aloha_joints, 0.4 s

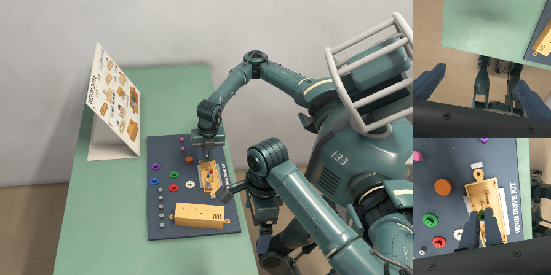R joints 84 62 -91 115 -95 86 -37, 406 -267 74, 0 -1 -100, -100 -1 0, 10. L joints 131 51 -97 111 -57 103 -117, 359 208 327, 0 0 -100, 0 -100 0, 110. Torso joints 345. Base. Camera 544 720 1047, -10 -74 -66, -99 11 2
[2.283, 0.890, -1.701, 1.945, -0.994, 1.799, -2.049, 1.00, 1.473, 1.087, -1.580, 2.014, -1.657, 1.508, -0.647, 0.09, 0.345, 0.000, 0.000, 0.000]

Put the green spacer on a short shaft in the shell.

[2.283, 0.890, -1.701, 1.944, -0.994, 1.799, -2.049, 1.00, 1.457, 1.083, -1.587, 2.009, -1.672, 1.493, -0.647, 0.00, 0.345, 0.000, 0.000, 0.000]
